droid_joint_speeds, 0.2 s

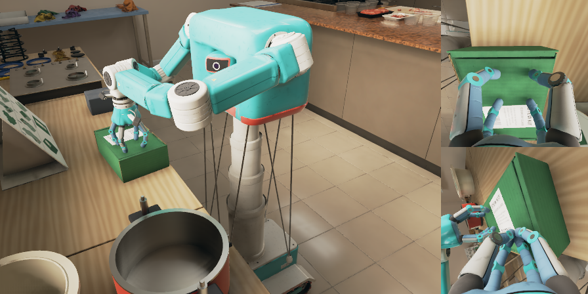R joints 19 39 -21 126 65 -69 -152, 407 -128 98, 32 71 -62, -82 -12 -55, 0, tips 0 -6 125, 9 0 125, 0 6 125, -8 0 125. L joints 77 23 -67 88 78 -93 -53, 443 21 93, 2 -1 -100, 65 76 0, 64, tips 0 39 123, 39 0 123, 0 -39 123, -39 0 123. Torso joints 481. Base. Camera 650 982 607, -41 -76 -50, -87 50 -4

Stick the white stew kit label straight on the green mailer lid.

[-0.01, 0.02, 0.02, -0.01, 0.03, 0.01, -0.03, 1.00, 0.000, 0.000, 0.000, -0.008, 0.000, -0.007, 0.000, -0.005, -0.005, 0.005, 0.000, -0.005, 0.16, -0.13, 0.05, -0.20, 0.03, -0.07, 0.01, 0.45, 0.000, 0.010, -0.001, 0.000, 0.000, 0.000, 0.000, 0.000, 0.000, 0.000, 0.000, 0.000, 0.001, 0.000, 0.000, 0.00]
